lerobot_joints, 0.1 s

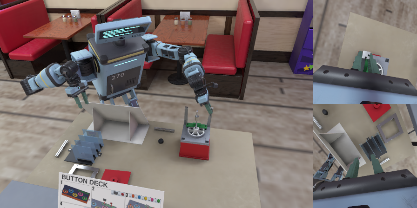R joints 115 82 -60 126 104 -104 22, 374 -375 346, 16 7 -99, 42 -91 0, 35. L joints 123 18 -102 53 75 -79 83, 730 237 245, 36 28 -89, 70 -71 6, 18. Torso joints 415. Base. Camera 1483 -569 1074, -70 42 -58, 54 84 -5
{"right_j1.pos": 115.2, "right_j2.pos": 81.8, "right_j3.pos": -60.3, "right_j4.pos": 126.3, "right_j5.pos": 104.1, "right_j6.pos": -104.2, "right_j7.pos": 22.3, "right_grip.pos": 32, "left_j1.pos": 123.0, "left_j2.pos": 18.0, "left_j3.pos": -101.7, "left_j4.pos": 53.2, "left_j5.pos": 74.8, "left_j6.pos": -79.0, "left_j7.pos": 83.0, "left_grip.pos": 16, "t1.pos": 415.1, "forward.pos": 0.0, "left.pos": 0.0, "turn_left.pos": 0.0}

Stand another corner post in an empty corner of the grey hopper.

{"right_j1.pos": 115.2, "right_j2.pos": 81.8, "right_j3.pos": -60.2, "right_j4.pos": 126.3, "right_j5.pos": 104.1, "right_j6.pos": -104.2, "right_j7.pos": 22.4, "right_grip.pos": 32, "left_j1.pos": 122.9, "left_j2.pos": 15.6, "left_j3.pos": -103.1, "left_j4.pos": 52.2, "left_j5.pos": 73.0, "left_j6.pos": -80.5, "left_j7.pos": 83.7, "left_grip.pos": 0, "t1.pos": 415.1, "forward.pos": 0.0, "left.pos": 0.2, "turn_left.pos": 0.0}
